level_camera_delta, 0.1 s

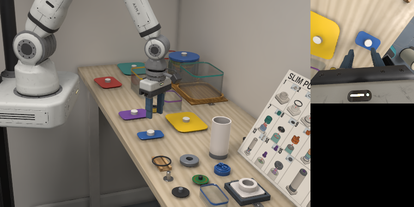R 19 589 1338, -1 100 1, -64 0 -77, 44. Base. Camera 671, 1 38 92, 100 -4 0

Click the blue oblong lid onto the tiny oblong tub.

R496524482499503499500 B500500500
